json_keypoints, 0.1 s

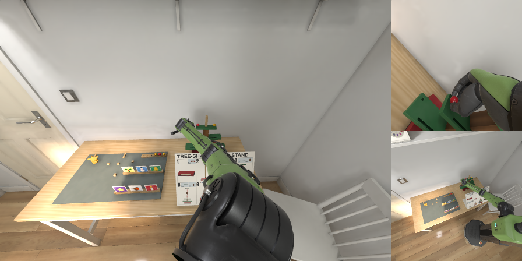R 470 -686 168, -24 -27 -93, 54 -84 10, 12, tips 16 34 124, 24 62 126, 7 59 125, -10 43 56. Base. Head -60 39. Camera 93 -75 782, 39 -68 -63, -87 -49 0
{"arm": {"points": [498.8, -653.1, 280.1, 461.4, -672.3, 166.6, 478.5, -698.9, 169.9], "thumb": [16.2, 33.8, 124.0], "index": [24.0, 62.0, 125.5], "middle": [6.6, 59.3, 124.7], "ring": [-10.0, 42.9, 55.8]}, "base": [0.0, 0.0, 0.000], "head": [-1.053, 0.677]}

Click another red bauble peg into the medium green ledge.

{"arm": {"points": [497.1, -654.9, 284.4, 464.0, -677.3, 170.8, 474.5, -694.8, 173.0], "thumb": [17.2, 49.0, 118.9], "index": [22.0, 51.3, 122.1], "middle": [5.6, 52.3, 121.7], "ring": [-9.9, 42.0, 56.4]}, "base": [-0.1, 0.0, 0.001], "head": [-1.051, 0.677]}
